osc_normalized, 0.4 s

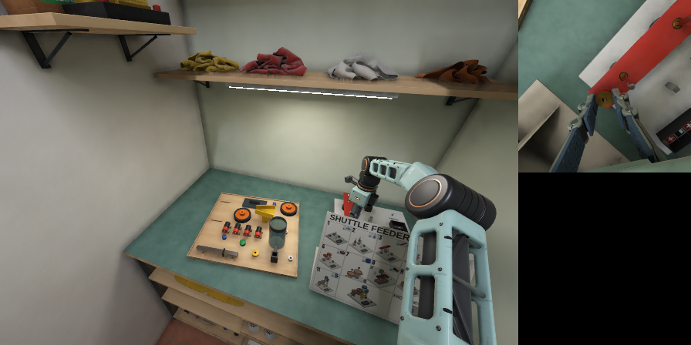R 687 -31 113, 0 0 -100, 86 -50 0, 28. Base. Camera 3 165 756, 78 28 -56, 33 -94 0

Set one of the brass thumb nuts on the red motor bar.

[-0.001, -0.002, -0.020, -0.001, 0.000, -0.035, 1.00, 0.000, 0.000, 0.000]
